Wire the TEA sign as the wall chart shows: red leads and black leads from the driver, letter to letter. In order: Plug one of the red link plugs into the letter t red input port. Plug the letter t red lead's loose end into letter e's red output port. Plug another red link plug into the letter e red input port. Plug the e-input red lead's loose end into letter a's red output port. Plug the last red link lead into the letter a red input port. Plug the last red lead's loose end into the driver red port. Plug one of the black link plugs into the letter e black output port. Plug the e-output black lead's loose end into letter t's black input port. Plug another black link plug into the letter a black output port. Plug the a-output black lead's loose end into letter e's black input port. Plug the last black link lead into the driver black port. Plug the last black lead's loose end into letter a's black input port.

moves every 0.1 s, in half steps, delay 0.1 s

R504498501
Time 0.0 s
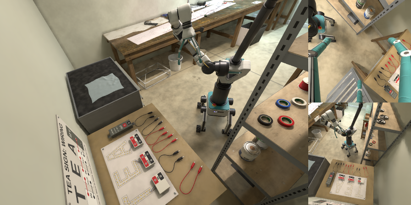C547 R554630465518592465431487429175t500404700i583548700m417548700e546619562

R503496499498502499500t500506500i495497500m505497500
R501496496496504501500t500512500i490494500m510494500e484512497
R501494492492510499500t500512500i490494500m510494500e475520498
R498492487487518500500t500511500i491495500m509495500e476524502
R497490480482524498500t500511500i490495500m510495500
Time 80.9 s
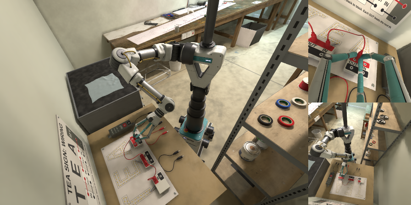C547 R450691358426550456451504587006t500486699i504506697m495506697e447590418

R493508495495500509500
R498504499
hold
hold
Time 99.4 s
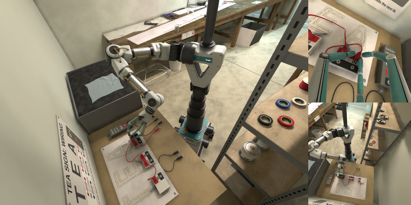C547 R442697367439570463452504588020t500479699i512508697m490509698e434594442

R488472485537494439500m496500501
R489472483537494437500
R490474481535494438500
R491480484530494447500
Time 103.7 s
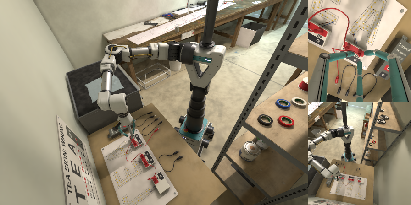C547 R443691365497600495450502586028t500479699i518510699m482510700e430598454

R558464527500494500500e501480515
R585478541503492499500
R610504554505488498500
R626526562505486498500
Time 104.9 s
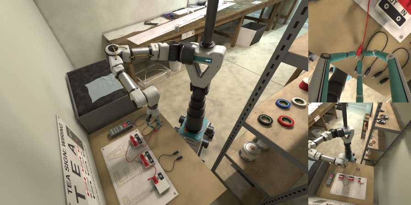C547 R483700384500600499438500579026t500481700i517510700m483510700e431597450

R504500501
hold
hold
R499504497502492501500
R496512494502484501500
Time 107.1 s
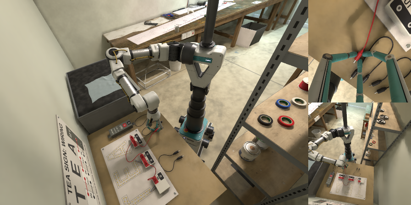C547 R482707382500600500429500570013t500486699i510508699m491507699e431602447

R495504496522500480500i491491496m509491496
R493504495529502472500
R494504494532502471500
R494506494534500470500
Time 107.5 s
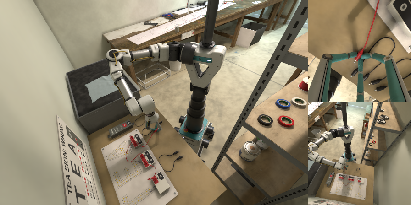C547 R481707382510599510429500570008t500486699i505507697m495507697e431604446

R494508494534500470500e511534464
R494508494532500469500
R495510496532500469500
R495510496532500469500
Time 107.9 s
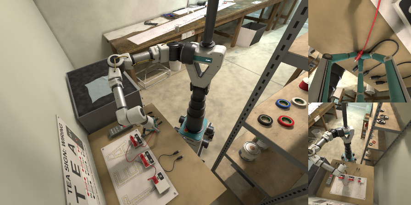C547 R481707382528592529429500570007t500486699i505507697m495507697e432610440

R495510496532500471500
R499508497522500480500
Ri495491497
hold
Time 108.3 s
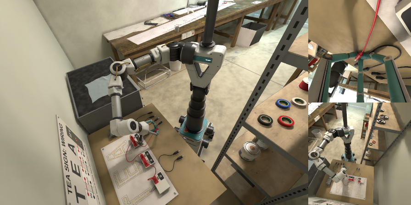C547 R481707382543579544429500570007t500486699i503507696m494507697e435618433

hold
hold
R503502503t500516495i493489496m513489494
R503498503t500517494i492488495m513489493
R502490505498502506500m514488493
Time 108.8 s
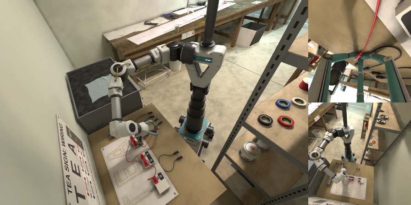C547 R481707382544578545429500570007t500486699i503507696m494506697e436618432

R502482505493504513500
R496466511484508526500
R488454517478510539500i490488495m511489494
R472448526469514552500
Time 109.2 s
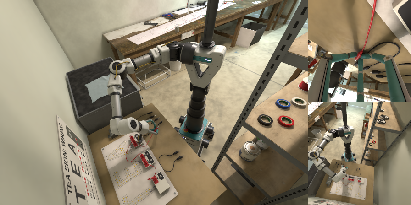C547 R480705382539582541431498572007t500486699i505506697m496506697e434614435

R460452535463518561500e478412586
R448458543461520569500
R440464549459520573500
R438466550459520573500
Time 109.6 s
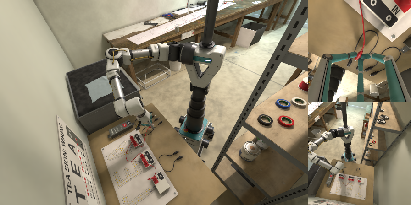C547 R472698387510597520440490580007t500486699i505507697m496506697e430600449

R436470549457520572500
R436474549457520572500e496488545
R433476546457520572500e498504523
R433480540460520571500e496512499
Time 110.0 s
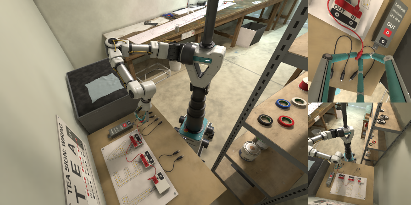C547 R457693394468595497456488589007t500486699i505507697m496506697e430591461

R432482531461520569500e503512467
R433490514465518562500
R431496497469516557500
R433502480475512546500i490487494m511488494
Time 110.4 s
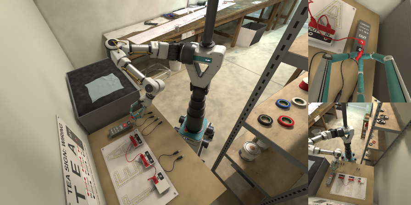C547 R443689399433572482470495595007t500486699i505507697m496506697e430593458

R438508471480510539500
R449512471483508530500e511518446
R462514476488506521500e512512455
R478510484493504514500
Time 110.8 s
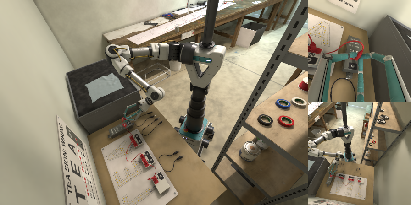C547 R430689395416551479477502597007t500486699i505506697m496506697e431598448

R490508492
hold
Rm510487494
hold
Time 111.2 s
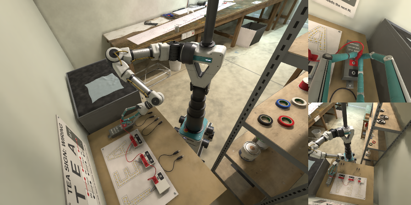C547 R426691393413545479479503598007t500486699i505506697m496506697e432599443

hold
R502500501498500499500
R502502501
R502506501498502499500
R504506501498502499500
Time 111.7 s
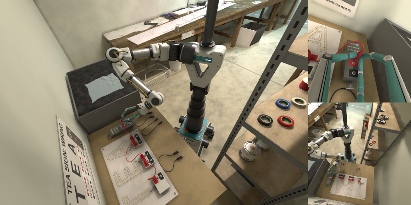C547 R426691393413545479478504598006t500486699i505506697m496506697e432600443

R504510501
R504512501497500501500
R502514501
R502514501
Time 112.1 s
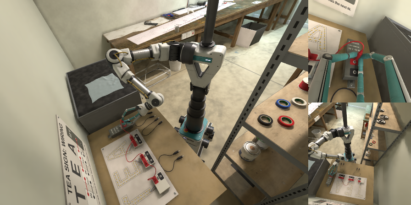C547 R426693393413545479479505598006t500486699i505506697m496506697e432601443

R502508501500500500500
hold
hold
R504500501502500488500
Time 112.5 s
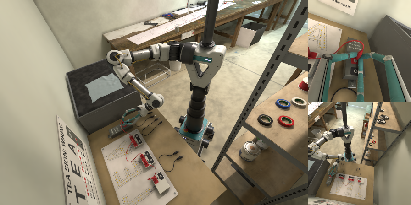C547 R426695393413544479479505598006t500486699i505506697m496506697e432603442

R506500502506498479500
R506500502506498472500i490487495m508486495
R506504502506498472500
R504508501505498480500
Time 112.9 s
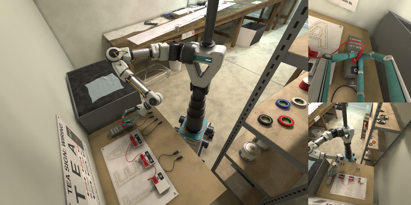C547 R427695393417552480479505598006t500486699i505506697m497506697e431600448

R504508501
R504508501502500494500t500518494m511490494
Rt500514496i492491496m508492496
R504502501t500505499i497497499m502497499
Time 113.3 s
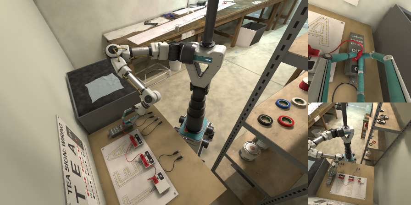C547 R427697393422559480479506598006t500486699i507505698m498506697e430599453

R504498501t500499500i499500500m498500500
R502492501t500498500i500500499
R502486501501500498500i500500499m497501500
R500482500504498489500t500498499i501501499m497501500e491496548
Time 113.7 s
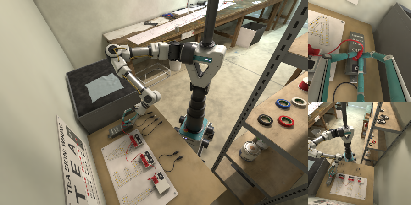C547 R427697393423560480480505598010t500484699i508507698m496507697e430599453

R496482499507498475500t500495500i506503501m493503501e485508584
R492480497513498458500i509503501m490503501e481518629
R486476497516496444500t500498501i507502502m491502502e488520636
R485474495517494434500i504501501m494501501
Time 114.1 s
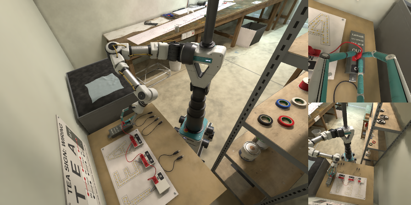C547 R427695393431570483480504598021t500479699i513509698m489509698e428599465

R484472492517494430500m497501501
R485474488517494430500
R485474488516494431500m499500500
R489480490513496441500m499500500
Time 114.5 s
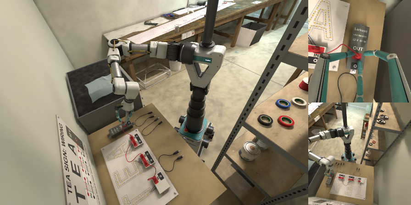C547 R426693392465593491478502598027t500479700i517510699m483510699e427601481

R490484492510496455500t500503500i498499500m501498500
R497490497506498472500t500509500i494496500m507496500
Rt500501500i499499500m501499500
Rt500506498i493496498m507496498
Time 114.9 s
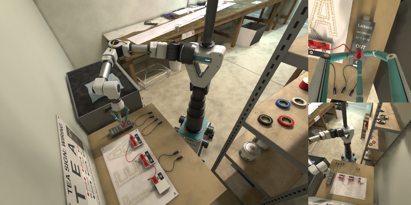C547 R426691391494600496477502597022t500483700i515509699m485509699e427602482

Rt500503500i499499500m501499500
Ri497498501m503498501
R502498501t500503501i498499501m502499501
Rt500503500i497498500m503498500
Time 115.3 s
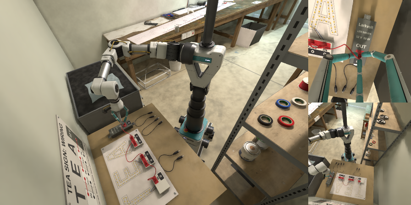C547 R426690391496600497477502597012t500488700i511506699m489506699e427603482

Rt500505498i495497498m505497498
Rt500510496i488493495m513493495
Rt500511496i486492494m514492494
hold
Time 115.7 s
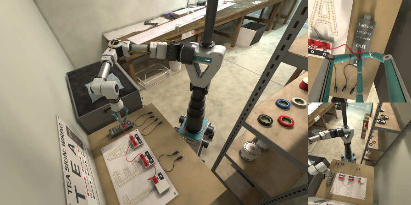C547 R426691391496600497477502597004t500492698i507504698m492505699e427603482

hold
R504500501t500512495i484491493m517490492
R506506502t500513495
R506512502m518490492
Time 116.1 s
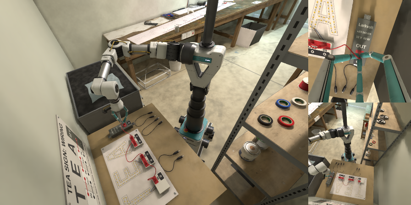C547 R426691391496600497477502597002t500493698i507503698m492504698e427603482

R506518502t500514495i481490491m520488491
R503524503t500517493i477488489m523486489
R501528503t500520492i474486487m526484487
R501526503t500522491i472485486m529483485
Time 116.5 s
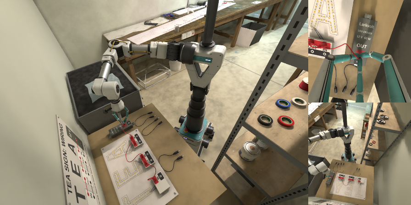C547 R426692391496600496477503597002t500494698i507503698m493505698e427603482

Rt500522491i471485485
Rt500523490i470484484m530482484
Rt500522490
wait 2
R501508503t500515494i478488490m522486490
R504500501t500502499i493497497m507495497
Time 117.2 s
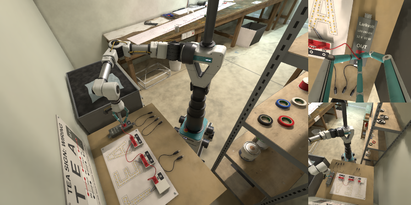C547 R426692391496600496477503597002t500495697i507503698m493505698e427603481

R504496501t500489502i508505501m493503501
R504494501t500492503i506504502m495502502
R504492501t500486502i511508502m490506502
R504486501i508505501m492505501
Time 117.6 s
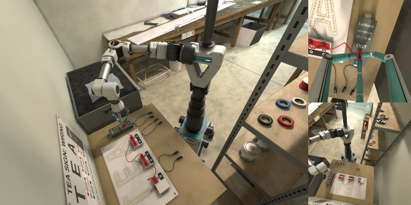C547 R426692391496600497477502597014t500486699i512506699m489506699e427603481

R506482500t500495500i505503500m495503500
R507476498t500501500i501500500m499500500
R520470492i499499500
R534466482500498500500i498499500m502499500e502482484
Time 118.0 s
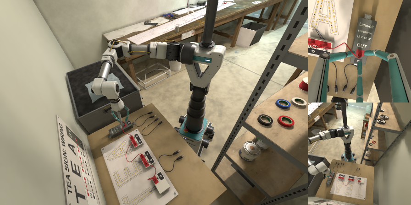C547 R426690391496600497477502597030t500479700i519511700m482511700e427603482

R563466465500494500500
R588472451500492500500
R612484436503492499500
R626494428503492499500e510474402
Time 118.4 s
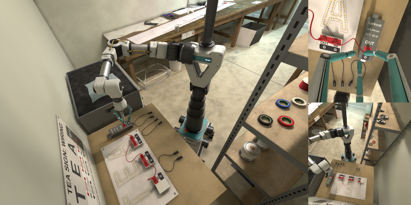C547 R435685386496600496474503597027t500480700i517510700m483510700e427599476

R633504424503490499500
R635512425501490498500
R635516425501490498500
R633522426501490496500
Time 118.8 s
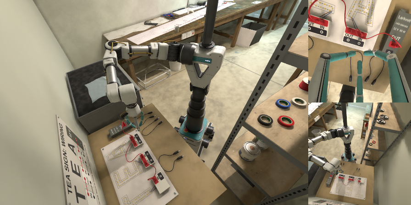C547 R457685373497600498469501595026t500480700i517510700m483510700e430595456

R633524426501490496500e544502378
R633526426501490496500e549502380
R633526424501490498500
R633526426501490498500
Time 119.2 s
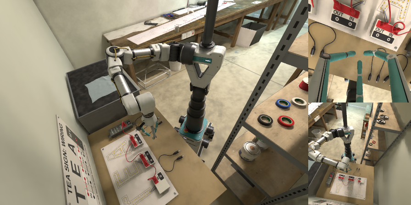C547 R480689359498600499463500593026t500480700i517510700m483510700e437594434

R625530430501492498500
R614530437499492497500
R592530450
R568528465498494499500
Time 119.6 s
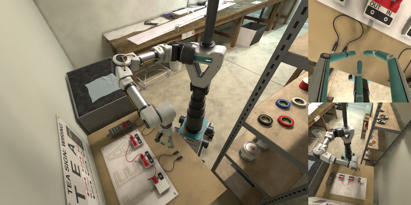C547 R501695346499600500458499591026t500480700i517510700m483510700e449597413

R542522477
R526516488
R512508496
hold
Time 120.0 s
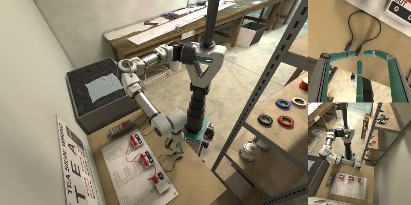C547 R510699341500600500456500590026t500480700i517510700m483510700e455601406

R502500501
hold
hold
R502506501
R502514501
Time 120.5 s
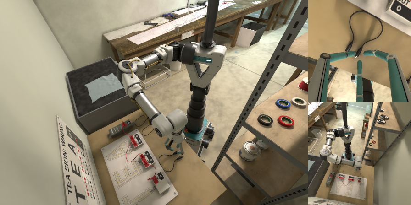C547 R511700341500600500456500590026t500480700i517510700m483510700e455601406

R504526501500498500500
R504532501e501514496
R504532501
R502526501
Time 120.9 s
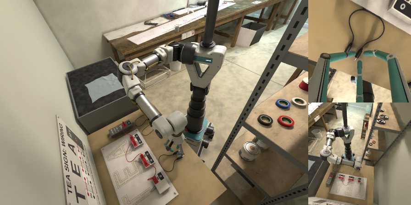C547 R511704341500600500455500589026t500480700i517510700m483510700e455603405

hold
hold
R502504501t500503500i498499500m502498500
Rt500506500i496497500m504497500
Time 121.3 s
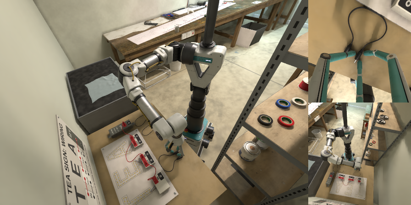C547 R511707341500600500455500589026t500480700i517510699m484510699e456604404

hold
R502504501502500501500t500506500i496497500m504498500
Rt500501500i496497500m501500500
Rt500503499i498499499m503498499
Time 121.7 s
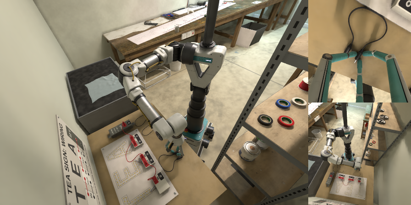C547 R511707341500600500455500589019t500484700i514508700m486508700e456604404

Rt500507497i492495497m508494497
Rt500512496i487493495m514491495
R499504502501500498500t500514496i487491495m515490494
R497502501507500486500t500513496i491491496m510490495
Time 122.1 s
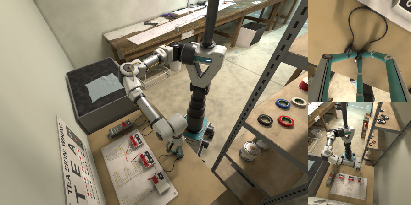C547 R511707341500600500455500589012t500486699i509507698m491507698e456604404

R492502499514500473500i496491497m505490497
R490504499519500464500i492492496m508492496
R489504496522500461500
R491506497522500461500
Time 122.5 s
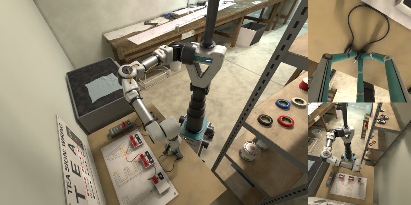C547 R511707341513599506455500589008t500486699i505506697m494506697e453610407

R491508497520500461500
R490508499520500461500
R492508499521500459500
R492510497521500459500
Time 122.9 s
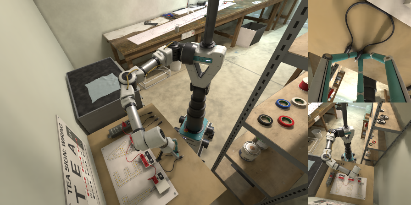C547 R510707340536592518455500589007t500486699i504507697m495507697e452620408

R494510498520500462500
R498508499514500473500
hold
R503504503
